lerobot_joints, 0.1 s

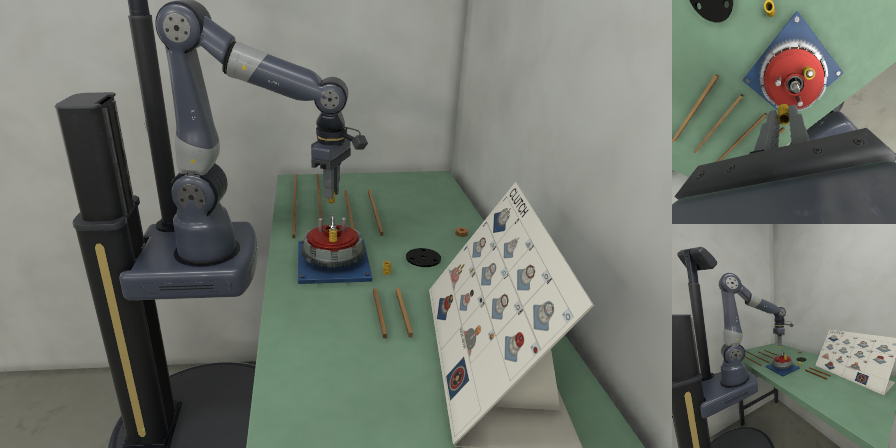R joints 8 7 103 0 71 21, 375 -43 175, -1 0 -100, -48 -88 0, 17. Torso joints 469. Base. Camera 323 -1191 653, 5 90 -44, 100 -5 0
{"j1.pos": 7.9, "j2.pos": 6.7, "j3.pos": 102.9, "j4.pos": 0.2, "j5.pos": 70.7, "j6.pos": 20.9, "grip.pos": 15, "t1.pos": 469.2, "forward.pos": 0.0, "left.pos": 0.0, "turn_left.pos": 0.0}

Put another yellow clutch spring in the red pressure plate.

{"j1.pos": 10.2, "j2.pos": 4.6, "j3.pos": 106.0, "j4.pos": -0.3, "j5.pos": 70.0, "j6.pos": 15.3, "grip.pos": 0, "t1.pos": 469.2, "forward.pos": 0.0, "left.pos": 0.0, "turn_left.pos": 0.0}
